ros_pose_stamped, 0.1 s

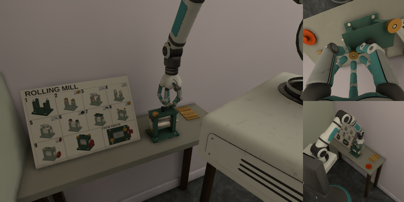R 580 -153 958, 0 0 -100, 100 8 0, 33, tips 0 -25 147, 24 -8 147, 14 20 147, -14 20 147, -24 -8 146. Base. Camera 45 405 1364, 68 -57 -46, -64 -77 0
pose: {position: {x: 0.5802, y: -0.1535, z: 0.9581}, orientation: {x: 0.677, y: 0.736, z: 0.001, w: 0.001}}
gripper: {position: 0.0332}
thumb: {thumb_x: 0.0000, thumb_y: -0.0247, thumb_z: 0.1468}
index: {index_x: 0.0236, index_y: -0.0077, index_z: 0.1468}
middle: {middle_x: 0.0142, middle_y: 0.0200, middle_z: 0.1470}
ring: {ring_x: -0.0142, ring_y: 0.0201, ring_z: 0.1469}
little: {little_x: -0.0236, little_y: -0.0076, little_z: 0.1463}
base: {forward: 0.0000, left: 0.0000, turn_left: 0.000}

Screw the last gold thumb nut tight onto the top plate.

pose: {position: {x: 0.5804, y: -0.1538, z: 0.9512}, orientation: {x: 0.687, y: 0.727, z: 0.001, w: 0.001}}
gripper: {position: 0.0231}
thumb: {thumb_x: 0.0000, thumb_y: -0.0202, thumb_z: 0.1468}
index: {index_x: 0.0190, index_y: -0.0058, index_z: 0.1468}
middle: {middle_x: 0.0115, middle_y: 0.0154, middle_z: 0.1469}
ring: {ring_x: -0.0115, ring_y: 0.0155, ring_z: 0.1469}
little: {little_x: -0.0198, little_y: -0.0066, little_z: 0.1463}
base: {forward: -0.0001, left: -0.0001, turn_left: 0.000}
